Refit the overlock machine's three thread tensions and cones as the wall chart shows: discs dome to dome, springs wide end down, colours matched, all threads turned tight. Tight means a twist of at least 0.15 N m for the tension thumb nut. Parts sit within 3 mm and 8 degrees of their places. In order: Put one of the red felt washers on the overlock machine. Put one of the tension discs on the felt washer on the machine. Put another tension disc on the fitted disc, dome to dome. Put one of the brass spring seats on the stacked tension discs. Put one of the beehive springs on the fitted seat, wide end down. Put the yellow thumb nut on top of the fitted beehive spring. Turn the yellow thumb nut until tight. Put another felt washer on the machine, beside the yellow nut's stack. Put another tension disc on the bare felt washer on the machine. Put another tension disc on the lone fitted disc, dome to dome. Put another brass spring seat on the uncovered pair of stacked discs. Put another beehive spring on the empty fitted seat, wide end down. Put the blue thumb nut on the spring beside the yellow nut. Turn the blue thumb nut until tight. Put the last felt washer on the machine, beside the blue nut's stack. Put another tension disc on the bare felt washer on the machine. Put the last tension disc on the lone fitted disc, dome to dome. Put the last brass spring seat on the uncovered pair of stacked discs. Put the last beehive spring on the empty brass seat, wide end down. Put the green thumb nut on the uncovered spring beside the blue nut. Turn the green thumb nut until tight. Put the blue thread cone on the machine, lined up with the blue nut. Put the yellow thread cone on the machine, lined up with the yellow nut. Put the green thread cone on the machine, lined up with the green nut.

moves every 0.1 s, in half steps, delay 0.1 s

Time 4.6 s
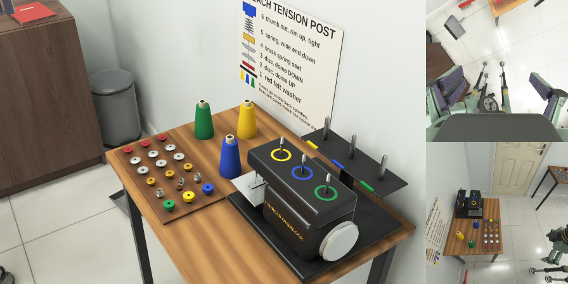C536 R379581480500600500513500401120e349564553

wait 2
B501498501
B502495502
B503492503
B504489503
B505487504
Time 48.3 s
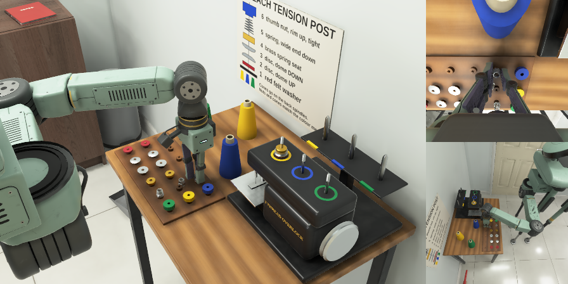C536 R482666454500600500551500414015e393609441

R500466500
R503452499
R514438494
R527428488
R542422482
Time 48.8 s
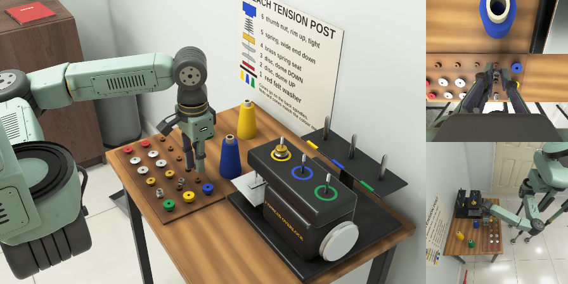C536 R484656454500600500551500414015e394604442

R552422477
R559428475
R561432473
R566436471
R569438469
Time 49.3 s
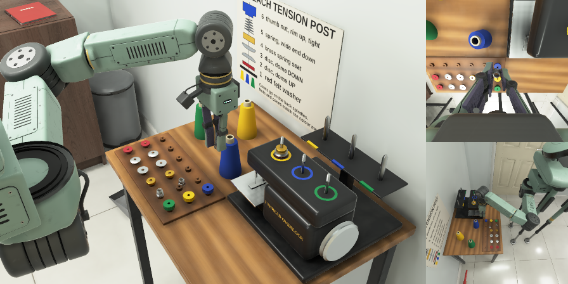C536 R497636448500600500551500414015e409592446

R571444468
R573448469
R575454467
R574460467
R564476470
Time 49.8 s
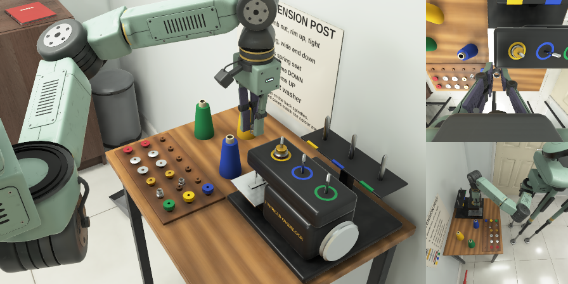C536 R514622440500600500551500414015e429582447

R552492477
R531506487
R512512495
hold
R500502500
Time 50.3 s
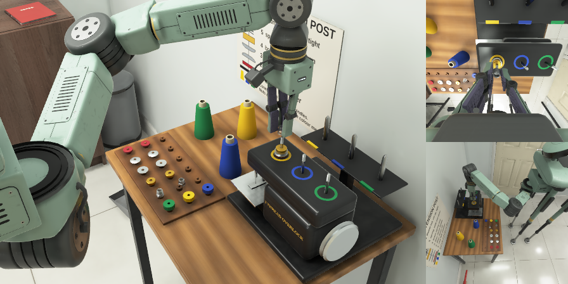C536 R528619434500600500551500414015e441580446

hold
hold
R500506500
R500514500
R500524500
R500530500
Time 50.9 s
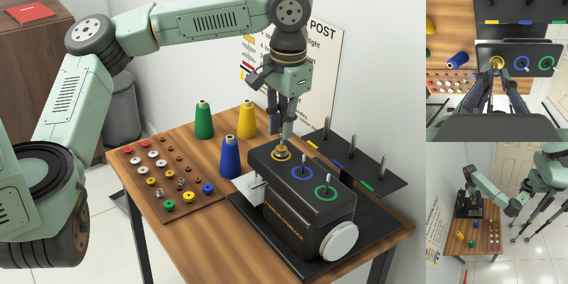C536 R528620434500600500551500414015e441581446

R500530500
R500526500e495506503
R500518500
R500508500500500500521
R500502500
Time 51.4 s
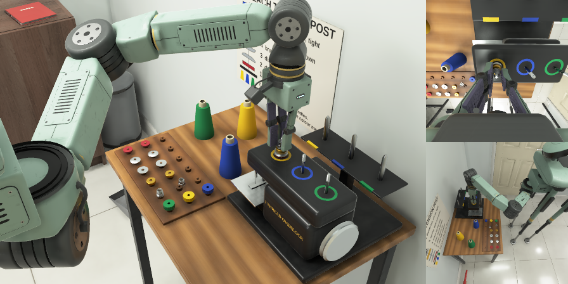C536 R528627434500600500551500414015e440583447

hold
hold
hold
hold
hold
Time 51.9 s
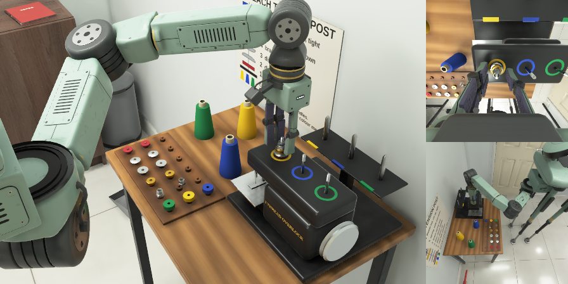C536 R528628434500600500551500414036e440583447

hold
R500488500500484500500
R497472501500468500500
R485454501500462500500
R470448501500462500500
R446472504500462500500
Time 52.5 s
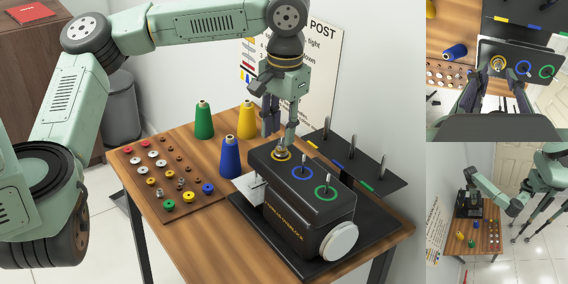C536 R526621434500600500569500427036e439580446

R425504505500462500500
R418530505500462500500
R423544505500462500500
R427554504497462501500
R429558505497462501500e424516488
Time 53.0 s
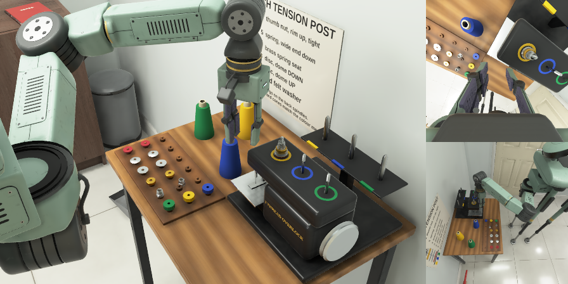C536 R509624435501600501588500453036e420578444

R434560504500464500500e428512483
R436562505500462500500
R438564503499462502500
R440566504499464502500
R444568503500464500500
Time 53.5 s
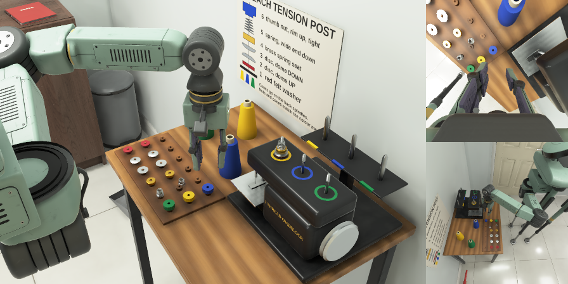C536 R489642436500600500599500490036e400583440

R448568504500462500500
R459560504500462500500
R472550502500464500500
R485536501500462500500
R494522500500466500500
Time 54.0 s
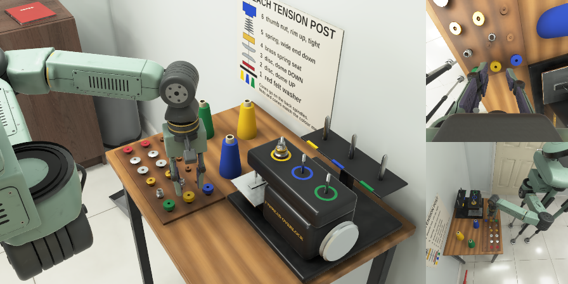C536 R478658437500600500597500525036e388589436

R498510499500478500500
hold
hold
R501514503
R503528503
